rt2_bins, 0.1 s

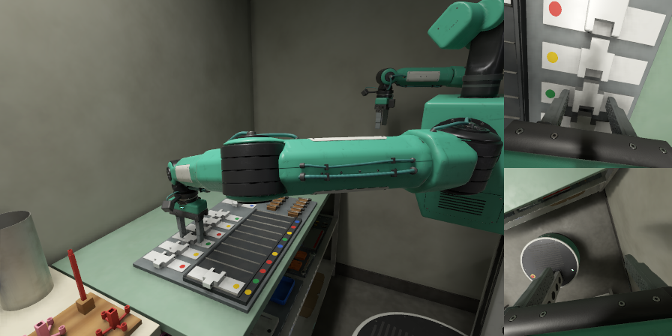R 361 -450 267, 0 0 -100, 0 -100 0, 110. L 672 441 31, 0 0 -100, 98 18 0, 57. Base. Camera 84 869 465, 59 -75 -30, -79 -61 -4

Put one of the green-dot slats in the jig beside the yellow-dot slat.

0 128 128 128 128 128 128 0 128 128 128 129 127 128 183 128 128 128
